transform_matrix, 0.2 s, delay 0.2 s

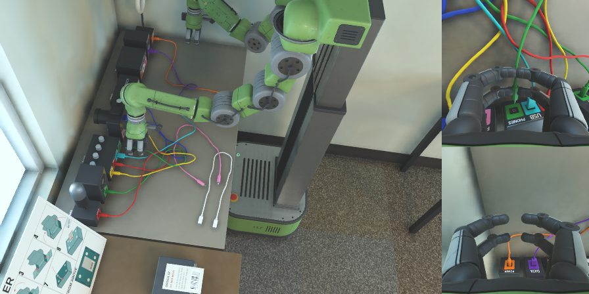R 423 -311 74, 0 0 -100, 0 100 0, 18, tips 18 -17 131, 18 17 131, -18 17 131, -18 -17 131. L 540 270 22, -3 26 -97, 0 97 26, 0, tips 18 5 129, 18 -4 129, -18 -10 128, -18 10 128. Base. Camera 240 1101 1337, 0 -57 -82, -99 -11 8
right matrix: -1.000 -0.001 0.004 0.423 -0.001 1.000 0.002 -0.311 -0.004 0.002 -1.000 0.074; gripper: 0.018; thumb: 0.018 -0.017 0.131; index: 0.018 0.017 0.131; middle: -0.018 0.017 0.131; ring: -0.018 -0.017 0.131
left matrix: -1.000 0.004 -0.029 0.540 -0.004 0.966 0.258 0.270 0.029 0.258 -0.966 0.022; gripper: 0.000; thumb: 0.018 0.005 0.129; index: 0.018 -0.004 0.129; middle: -0.018 -0.010 0.128; ring: -0.018 0.010 0.128
base: 0.000 0.000 0.000

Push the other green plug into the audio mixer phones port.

right matrix: -1.000 -0.001 0.004 0.423 -0.001 1.000 0.003 -0.311 -0.004 0.003 -1.000 0.074; gripper: 0.017; index: 0.018 0.017 0.130; ring: -0.018 -0.017 0.130
left matrix: -1.000 0.002 -0.007 0.556 0.001 0.966 0.257 0.269 0.007 0.257 -0.966 0.022; thumb: 0.018 -0.014 0.114; index: 0.018 0.024 0.103; middle: -0.018 0.018 0.104; ring: -0.018 -0.019 0.105
